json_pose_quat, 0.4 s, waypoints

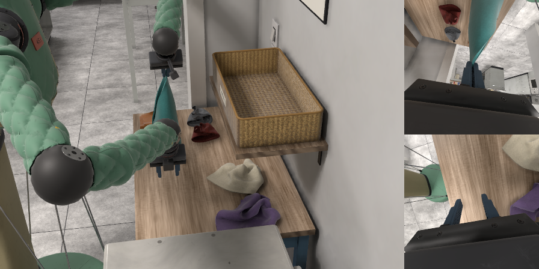R 519 -236 942, 0 38 -93, 100 1 0, 45. L 546 87 1144, -1 61 -79, -100 -1 0, 3. Base. Camera 495 -1550 1871, 9 85 -52, 99 -12 -3
{"right": {"position": [0.519, -0.236, 0.942], "rotation": [0.137, -0.692, -0.696, -0.135], "gripper": 0.045}, "left": {"position": [0.546, 0.087, 1.144], "rotation": [0.226, -0.674, 0.665, 0.232], "gripper": 0.003}, "base": [0.000, 0.000, 0.000]}

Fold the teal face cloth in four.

{"right": {"position": [0.518, -0.234, 0.943], "rotation": [0.138, -0.698, -0.688, -0.146]}, "left": {"position": [0.546, 0.084, 1.144], "rotation": [0.222, -0.683, 0.654, 0.236], "gripper": 0.000}}
